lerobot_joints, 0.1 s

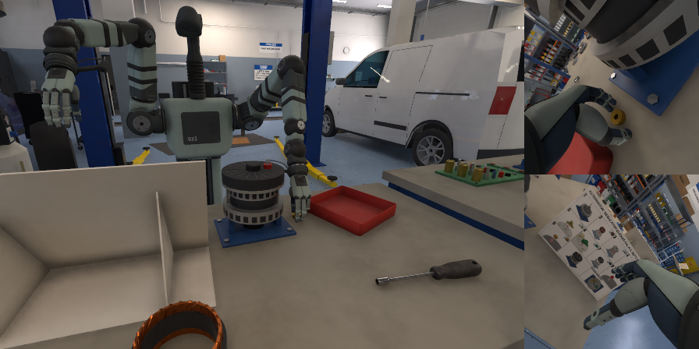R joints 170 -11 -46 107 -47 -31 -1, 457 -327 300, 0 0 -100, 100 0 0, 81, tips 13 -10 103, 18 89 104, 3 90 105, -11 90 102. L joints 136 18 6 111 2 11 -24, 543 222 12, 1 -1 -100, -99 17 -1, 46, tips 13 -9 104, 19 -69 105, 5 -64 105, -9 -34 54. Torso joints 619. Base. Camera 1184 -106 384, -89 30 -33, 32 95 1
{"right_j1.pos": 170.0, "right_j2.pos": -11.4, "right_j3.pos": -46.3, "right_j4.pos": 107.2, "right_j5.pos": -46.6, "right_j6.pos": -31.1, "right_j7.pos": -1.4, "right_grip.pos": 100, "right_thumb_x.pos": 12.5, "right_thumb_y.pos": -10.3, "right_thumb_z.pos": 103.3, "right_index_x.pos": 17.8, "right_index_y.pos": 89.0, "right_index_z.pos": 104.3, "right_middle_x.pos": 3.3, "right_middle_y.pos": 89.6, "right_middle_z.pos": 105.3, "right_ring_x.pos": -10.5, "right_ring_y.pos": 89.9, "right_ring_z.pos": 102.2, "left_j1.pos": 135.6, "left_j2.pos": 18.0, "left_j3.pos": 6.0, "left_j4.pos": 110.6, "left_j5.pos": 2.5, "left_j6.pos": 10.6, "left_j7.pos": -23.9, "left_grip.pos": 56, "left_thumb_x.pos": 12.9, "left_thumb_y.pos": -8.5, "left_thumb_z.pos": 103.9, "left_index_x.pos": 19.5, "left_index_y.pos": -68.9, "left_index_z.pos": 104.6, "left_middle_x.pos": 5.3, "left_middle_y.pos": -64.5, "left_middle_z.pos": 104.9, "left_ring_x.pos": -8.5, "left_ring_y.pos": -33.6, "left_ring_z.pos": 53.8, "t1.pos": 619.1, "forward.pos": 0.0, "left.pos": 0.0, "turn_left.pos": 0.0}

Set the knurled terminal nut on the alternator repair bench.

{"right_j1.pos": 170.0, "right_j2.pos": -11.4, "right_j3.pos": -46.2, "right_j4.pos": 107.2, "right_j5.pos": -46.6, "right_j6.pos": -31.1, "right_j7.pos": -1.3, "right_grip.pos": 100, "right_thumb_x.pos": 12.5, "right_thumb_y.pos": -10.3, "right_thumb_z.pos": 103.3, "right_index_x.pos": 17.8, "right_index_y.pos": 89.0, "right_index_z.pos": 104.3, "right_middle_x.pos": 3.3, "right_middle_y.pos": 89.6, "right_middle_z.pos": 105.3, "right_ring_x.pos": -10.6, "right_ring_y.pos": 89.9, "right_ring_z.pos": 102.2, "left_j1.pos": 135.5, "left_j2.pos": 18.0, "left_j3.pos": 6.0, "left_j4.pos": 110.5, "left_j5.pos": 2.5, "left_j6.pos": 10.7, "left_j7.pos": -23.9, "left_grip.pos": 52, "left_thumb_x.pos": 12.4, "left_thumb_y.pos": -13.2, "left_thumb_z.pos": 104.5, "left_index_x.pos": 19.5, "left_index_y.pos": -68.3, "left_index_z.pos": 105.6, "left_middle_x.pos": 5.3, "left_middle_y.pos": -63.8, "left_middle_z.pos": 105.0, "left_ring_x.pos": -8.6, "left_ring_y.pos": -33.7, "left_ring_z.pos": 55.5, "t1.pos": 619.1, "forward.pos": -0.1, "left.pos": 0.0, "turn_left.pos": 0.0}
